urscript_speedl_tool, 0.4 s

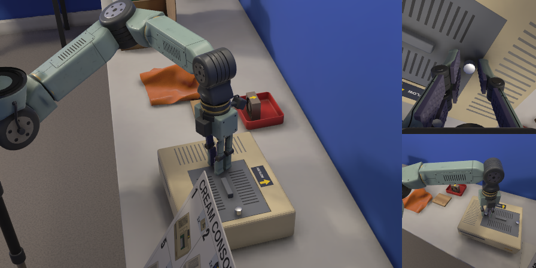R 5 824 997, 0 100 0, -67 0 74, 23. Camera 1706, -2 60 80, 100 4 0

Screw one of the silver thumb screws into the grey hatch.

speedl(in_tool([0.001, 0.000, 0.001, 0.00, -0.01, -1.91]), a=5)
rq_move(238)
